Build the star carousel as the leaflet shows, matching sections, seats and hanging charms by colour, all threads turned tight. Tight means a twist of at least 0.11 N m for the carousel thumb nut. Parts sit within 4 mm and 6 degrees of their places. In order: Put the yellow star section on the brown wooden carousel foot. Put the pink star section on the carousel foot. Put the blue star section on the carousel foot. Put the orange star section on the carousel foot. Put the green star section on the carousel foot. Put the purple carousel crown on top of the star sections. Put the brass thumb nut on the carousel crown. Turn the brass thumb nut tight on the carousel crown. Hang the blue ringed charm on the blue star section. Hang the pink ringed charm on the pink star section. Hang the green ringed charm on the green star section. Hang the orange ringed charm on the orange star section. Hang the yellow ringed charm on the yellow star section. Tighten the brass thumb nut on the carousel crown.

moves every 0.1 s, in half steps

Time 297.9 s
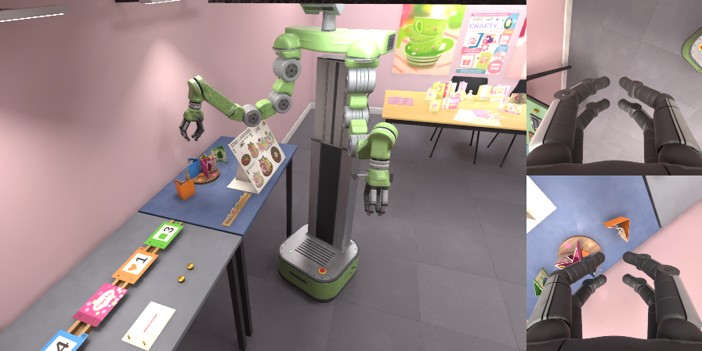C532 R407658604473596491424473441024t518480647i518520646m482520646r482480646e480646634 L586673465494596473511527595012t518514647i518486646m482486646r482514646e598652548

R576446409499464513500 L407546526503554483500
R580456410497462511500 L415550546500550489500
R586466416497460511500 L431550550499544493500e485524547
R592474422497458511500 L445542544497538494500
R600482430496458513500 L458536537496534496500
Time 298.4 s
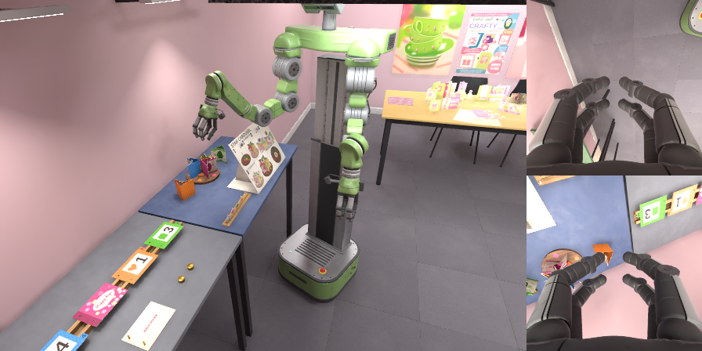C532 R429649581467592479452465420024t518480647i518520646m482520646r482480646e492644628 L567685475494597475550525583012t518514647i518486646m482486646r482514647e592656557

R610490440496458513500 L462536533496534496500
R617496461494458511500 L465532530497534497500
R620500484494460511500 L469532528497530497500
R612502509494466509500 L480520520497518500500
R596502528494472506500
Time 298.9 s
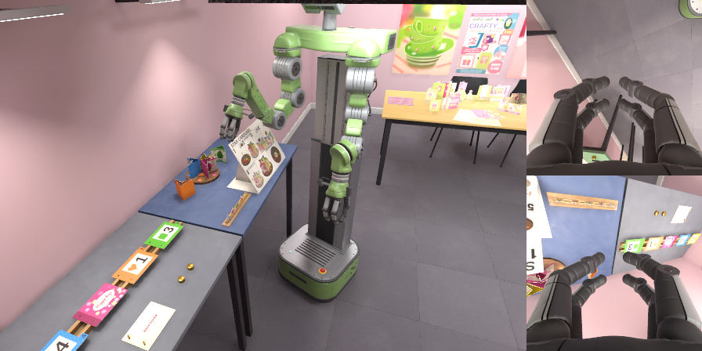C532 R458648575466587464485457411024t518480647i518520646m482520646r482480646e510652633 L560692481490596474569526568012t518514647i518486646m482486646r482514647e592661564

R575500538496480504500 L499498504500502500500
R557500536497486503500
R531500525
hold
R500502503
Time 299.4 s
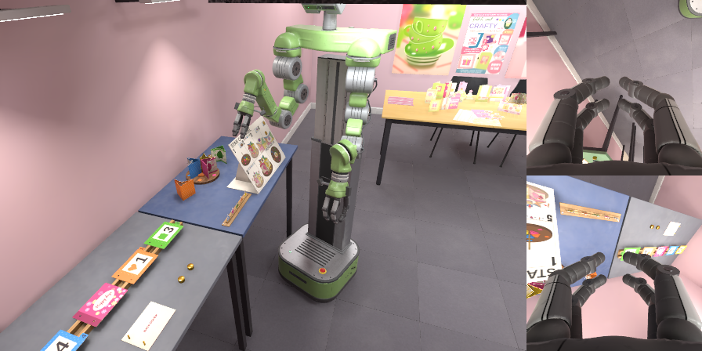C532 R468647581468585459494455411024t518480647i518520646m482520646r482480646e518655642 L560692481490596474569525568012t518514647i518486646m482486646r482514647e592661564

L501498501
hold
B501502496
B502504490
B503507481
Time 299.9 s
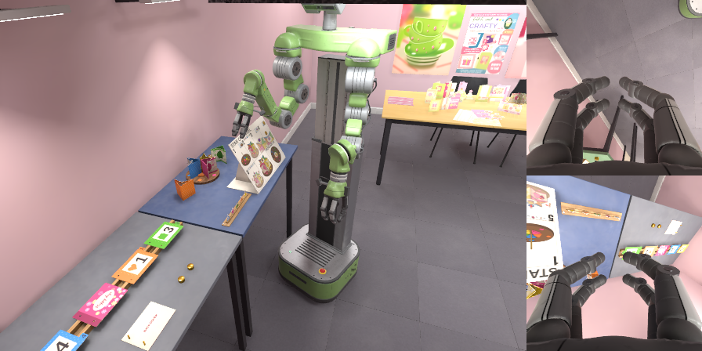C532 R467648582467586460492455411024t518480647i518520646m482520646r482480646e518655642 L558692481490596474570525566012t518514647i518486646m482486646r482514647e591661563

B505509474
B506512466
B508515459
B509517452
B511519445
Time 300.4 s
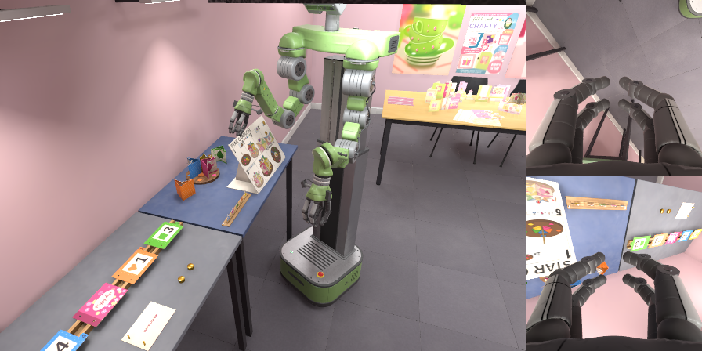C532 R463648590462586465479455413024t518480647i518520646m482520646r482480646e522655642 L539692477486596476579525556012t518514647i518486646m482486646r482514647e584661555

B512521439
B513524434
B514525429
B515526424
B516527420
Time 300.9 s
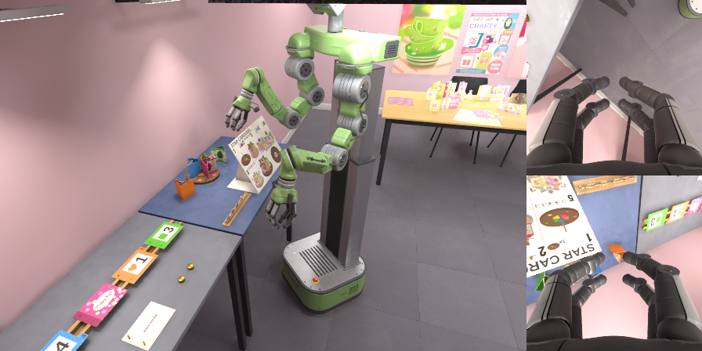C532 R459648606454586476458455421024t518480647i518520646m482520646r482480646e529655642 L504692478481596480590525534012t518514647i518486646m482486646r482514647e568661542

B517529418
B518530415
B518530413
B518530412
B518531411
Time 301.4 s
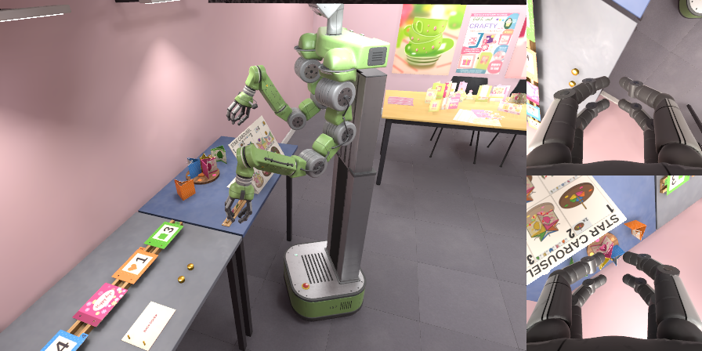C532 R460648626449586491436455437024t518480647i518520646m482520646r482480646e537655639 L464692490476596487597525505012t518514647i518486646m482486646r482514647e545661532

B518531412
B518530413
B518529415
B517529417
B516528420
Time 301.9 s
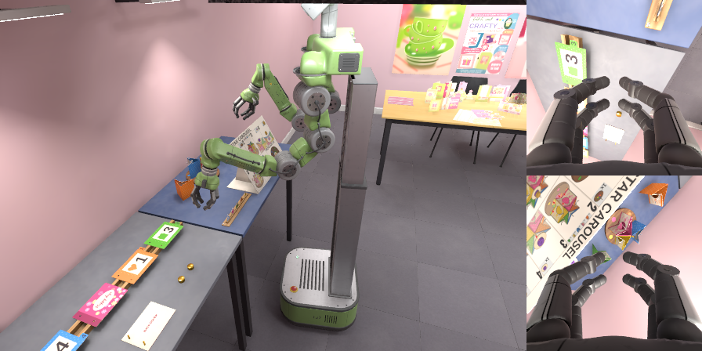C532 R466648645449586507420455460024t518480647i518520646m482520646r482480646e544655634 L429692514473596495594525476012t518514647i518486646m482486646r482514647e519661530

B515526424
B515524429
B514523433
B512522439
B510520445
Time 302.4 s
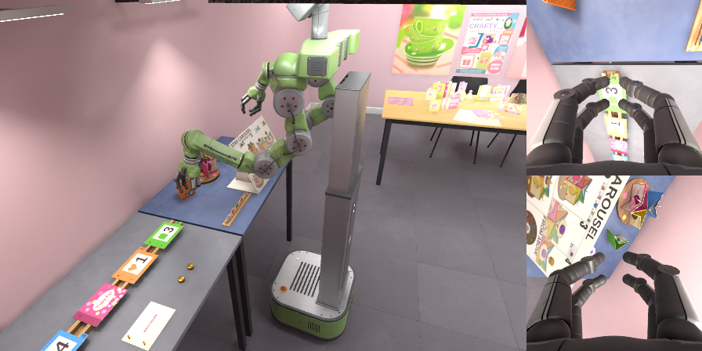C532 R475648658452586519413455480024t518480647i518520646m482520646r482480646e549655628 L408692540473596502585525454012t518514647i518486646m482486646r482514647e498661534

B509517452
B508514458
B506512466
B505510474
B504507481
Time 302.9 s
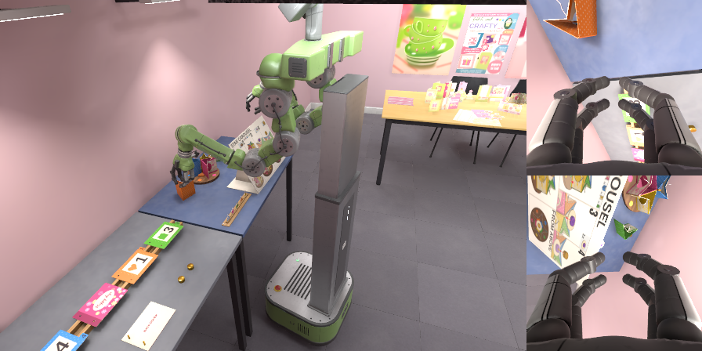C532 R482648663455586525411455492024t518480647i518520646m482520646r482480646e551655624 L399692555473596505578525443012t518514647i518486646m482486646r482514647e487661538

B502504489
hold
hold
hold
hold
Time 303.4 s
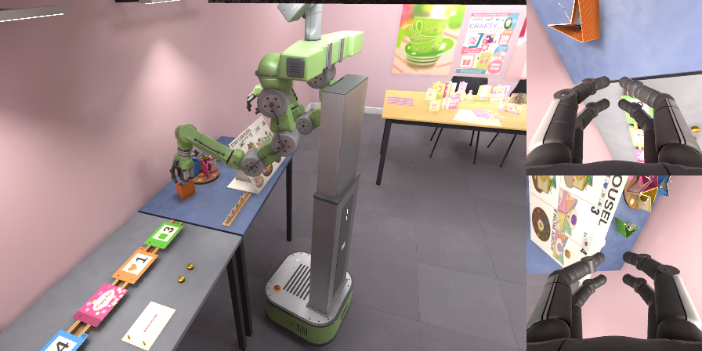C532 R483648664455586525411455493024t518480647i518520646m482520646r482480646e551655623 L399692557473596506578525442012t518514647i518486646m482486646r482514647e485661539

hold
hold
L498516534494526502500
L494534569488552504500
L486538589486566501500
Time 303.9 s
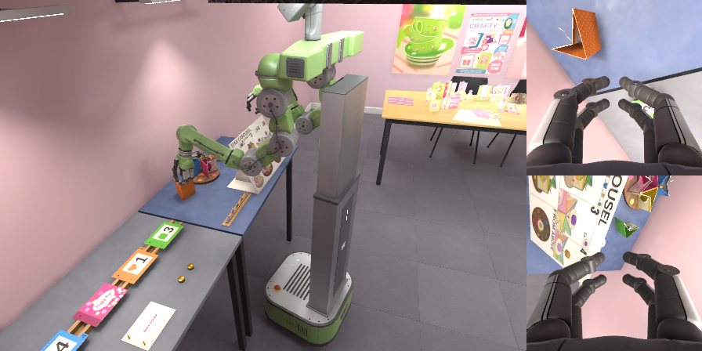C532 R482648664455586526411455493024t518480647i518520646m482520646r482480646e551655624 L397697566474596507562522425012t518514647i518486646m482486646r482514647e485661540

L479532593484566495500
L473526592483564487500
L471522586483562483500
L473518572487556482500
L477514559490548483500
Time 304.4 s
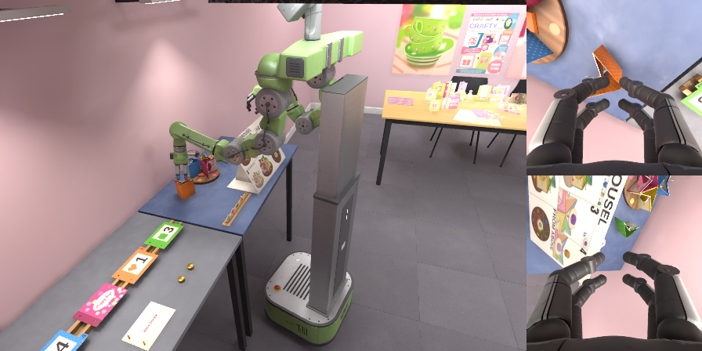C532 R482648664455586525411455493024t518480647i518520646m482520646r482480646e551655623 L391704587490599503516505401012t518514647i518486646m482486646r482514647e468654552

L479512553491542482500
L480508547493538483500
L488504531497524490500
hold
hold
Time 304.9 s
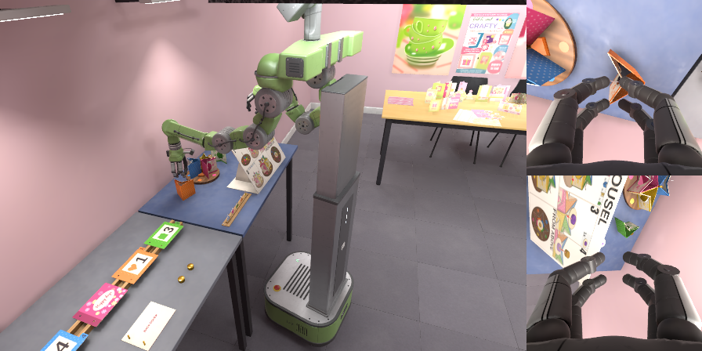C532 R482648664455586525411455493024t518480647i518520646m482520646r482480646e551655623 L387706596500600500494500400012t518514647i518486646m482486646r482514647e456644560

hold
L503498498500500500500
L502498499
L502508499
L502524496
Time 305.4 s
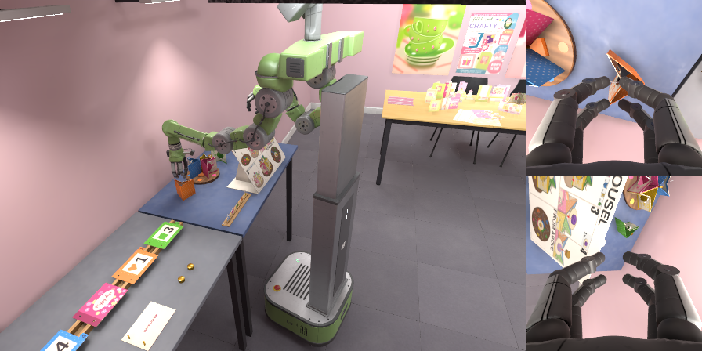C532 R482648664455586525411455493024t518480647i518520646m482520646r482480646e551655623 L388707595500600500494500400012t518514647i518486646m482486646r482514647e456645560

L504534495
L505532496
L505526496
L503520498
L502514499
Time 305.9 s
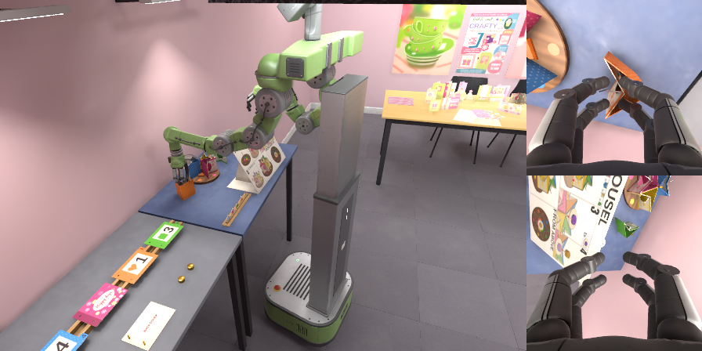C532 R482648664455586525411455493024t518480647i518520646m482520646r482480646e551655623 L388714595500600500494500400012t518514647i518486646m482486646r482514646e457647560

hold
hold
hold
L503502498i500504500m500504500
hold
L502502496
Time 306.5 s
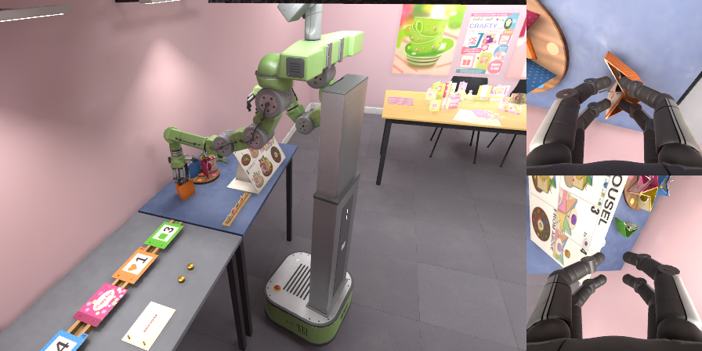C532 R482648664455586525411455493024t518480647i518520646m482520646r482480646e551655623 L388714595500600500494500400009t518514646i518489646m482489646r482514646e457647560

L504502495500500500500i500504500m500504500
L504502495i500504500m500504500
L504502495i500504500m500504500
Li500504500m500504500
Lt500499499i500502499m500502499r500498499
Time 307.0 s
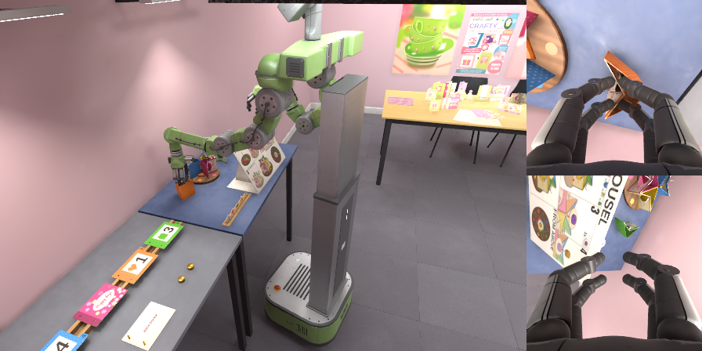C532 R482648664455586525411455493024t518480647i518520646m482520646r482480646e551655623 L388714594500600500494500400003t518513646i518494646m482494646r482513646e457648559

Lt500495498i500506497m500506497r500493497
Lt500492497i500510495m500510495r500489496
L502496499i500510495m500510495r500489496
L503478500500504500500
L506460501500510500500
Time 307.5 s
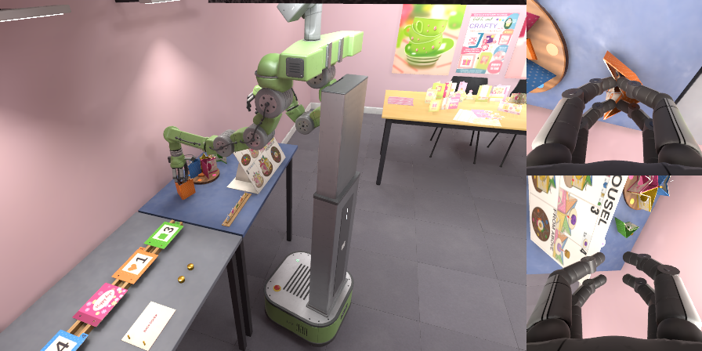C532 R482648664455586525411455493024t518480647i518520646m482520646r482480646e551655623 L388712594500600500493500400000t518510645i518495645m482495645r482510645e457648559

L510452503501530502500
L515452507501550502500
L520456510501564502500m500510495
L520462510500570503500
L518468511498574501500
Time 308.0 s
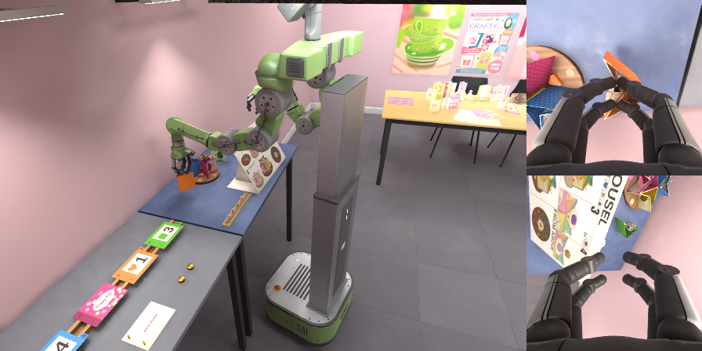C532 R482648664455586525411455493024t518480647i518520646m482520646r482480646e551655623 L392702596498600501446500416000t518510645i518495645m482495645r482510645e461646559

L518470511500574500500
Re498502501 L518474511500574500500e510480503
L518478511501572502500
L518482511498572501500
L518486511498572501500
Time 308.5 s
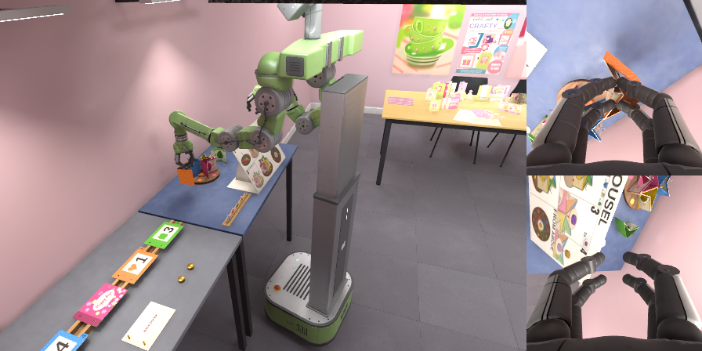C532 R482648664455586525411455493024t518480647i518520646m482520646r482480646e551655623 L396696599498600501406499465000t518510645i518495645m482495645r482510645e463642560

L518488514498574501500
L516490515500572500500
L515494517500572500500
L513498518501572502500
L511502519500574503500
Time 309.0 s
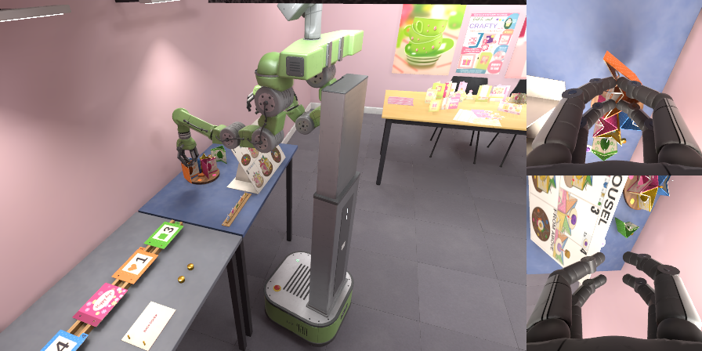C532 R482648664455586525411455493024t518480647i518520646m482520646r482480646e551655623 L399695604498600502404498529000t518510645i518496645m482495645r482510645e465639561

L513504521498574501500
L511506524500572500500
L510508527500572500500
L509512528500572500500
L505516531501572502500
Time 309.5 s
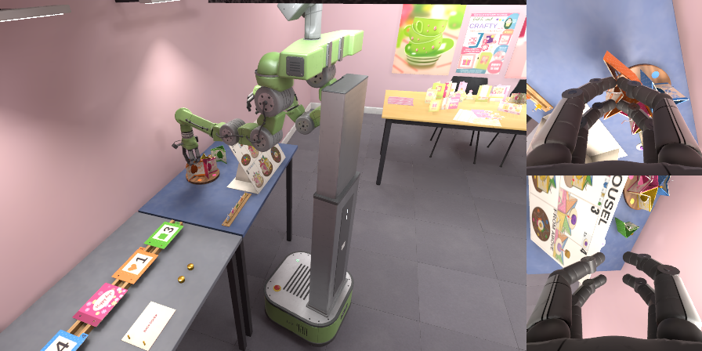C532 R482648664455586525411455493024t518480647i518520646m482520646r482480646e551655623 L401698611500600502442498581000t518510645i518496645m482495645r482510645e465637564

L506518535501572502500
L506520538500574500500
L502522540500572500500
L502524540502568499500
L502514526502544499500
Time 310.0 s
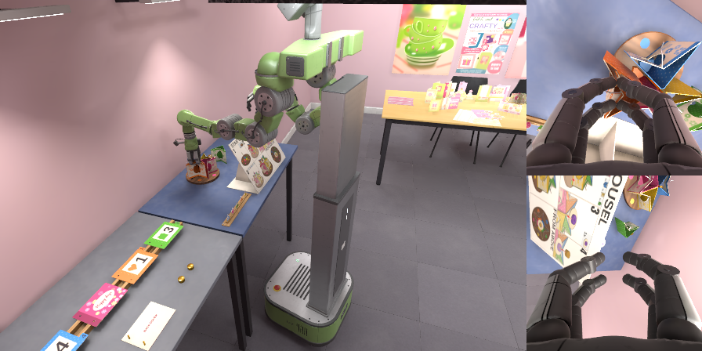C532 R482648664455586525411455493024t518480647i518520646m482520646r482480646e551655623 L402704621502600502500498600000t518510645i518496645m482495645r482510645e461634571

L502504509
hold
hold
hold
L502498499501500502500
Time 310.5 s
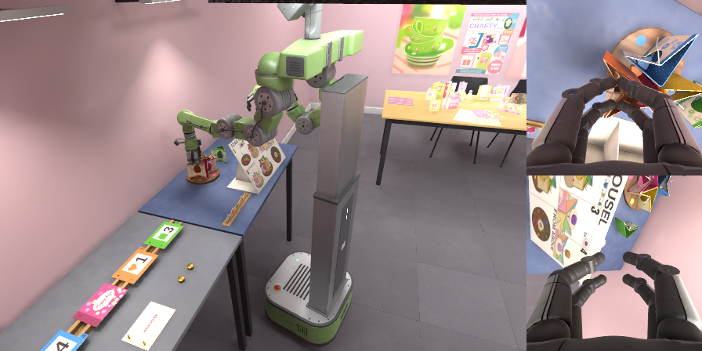C532 R483648664455586525411455493024t518480647i518520646m482520646r482480646e551655623 L402704621502600502503498600000t518510645i518496645m482495645r482510645e461633572

L504502505
L506508515503498500500
L507512522
L505510521503498500500
L505510516
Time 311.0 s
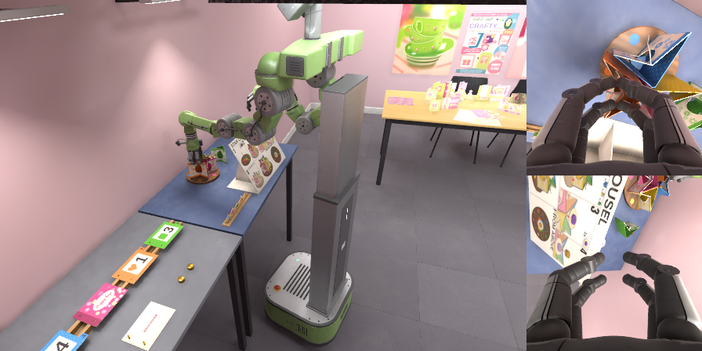C532 R482648664455586525411455493024t518480647i518520646m482520646r482480646e551655623 L403706626502600504502496600000t518510645i518496645m482495645r482510645e461634574

L504506512
L503506508
L502508503
L502512499
L503512498
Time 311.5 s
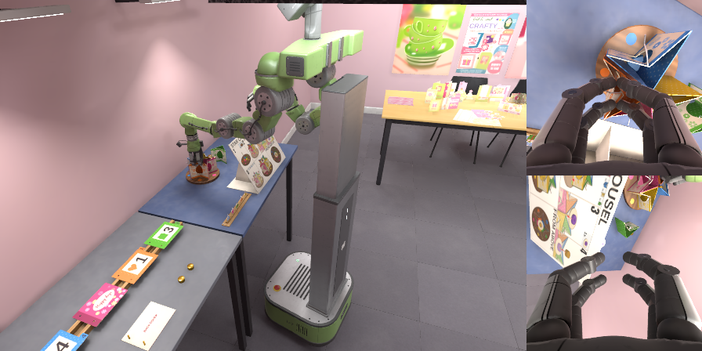C532 R482648664455586525411455493024t518480647i518520646m482520646r482480646e551655623 L403709628502600504502496600000t518510645i518496645m482495645r482510645e460634575

L500508497
hold
hold
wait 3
L503498498t500497499i500505498m500505498r500495498
L504496495t500501500i500501500m500501500r500499500
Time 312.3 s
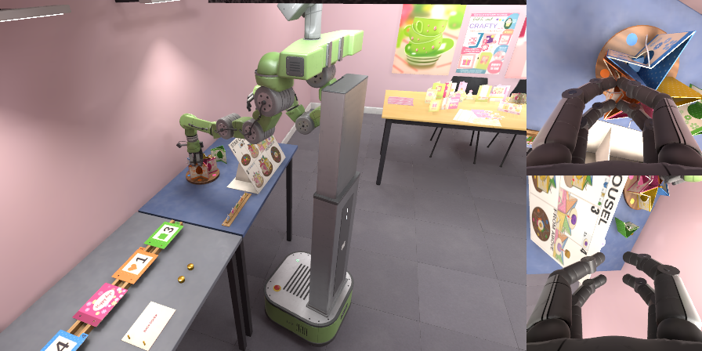C532 R482648664455586525411455493024t518480647i518520646m482520646r482480646e551655623 L403710627502600504502496600000t518510645i518495645m482495645r482510645e460635575

L502496493i500499500m500499500r500501500
L501496492t500502500i500498500m500498500r500502500
Lt500502500i500497500m500498500r500502500
L501496494t500503500i500497500m500497500r500503500
L501496494t500508500i500488500m500489500r500508500
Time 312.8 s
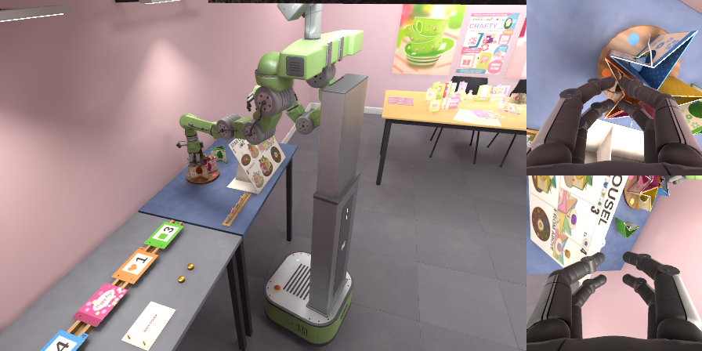C532 R482648664455586525411455493024t518480647i518520646m482520646r482480646e551655623 L403710626501600504502496600005t519514646i518493645m482493646r482513646e460635574

L502494493t500510501i500488501m500488501r500510501
L504494495t500510501r500510501
L502490496t500507501r500508501
L500484497r500502500
L502478499t500501500
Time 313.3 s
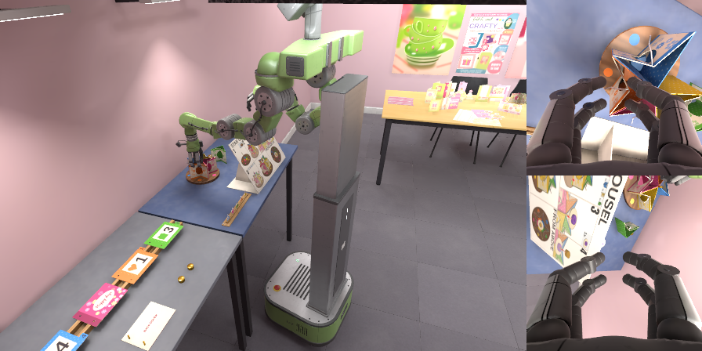C532 R482648664455586525411455493024t518480647i518520646m482520646r482480646e551655623 L402707626501600504502496600029t519526647i518481646m482481646r482525647e461635574

L503466498t500495499i500505499m500505499r500493499
L502456499t500497500i500499500m500499500r500498500
L502468499t500495500r500497500
Lt500498499i500502499m500502499r500497499
Lt500498500i500498500m500498500r500499500
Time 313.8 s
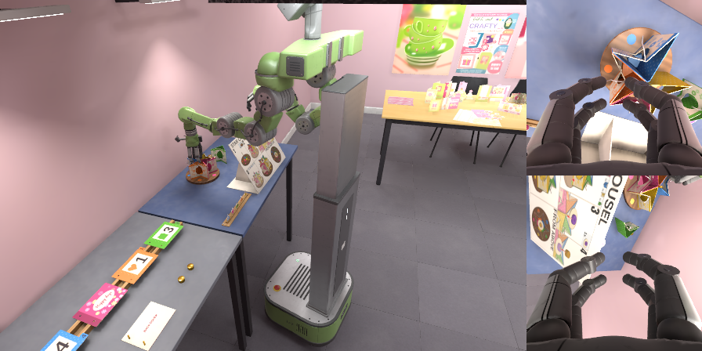C532 R483648664455586525411455493024t518480647i518520646m482520646r482480646e551655623 L403701626501600504502496600023t519521646i518482646m482482646r482520646e461633574

L502498499t500498499i500503499m500503499r500497499
R500500500502498499500t500503500i500498500m500498500r500502500 L504496495501500502500t500495499i500507498m500507498r500493498
R493504510505486494500t500505500i500495500m500495500r500504500 L519488479507496510500t500492497i500512496m500512496r500488496e536544468
R484508519511472487500t500505500 L536480458513492518500t500501501i500496501m500496501r500502501e568574440
R481512524514466482500i500496500m500496500r500504500 L548474447515492521500e585580427
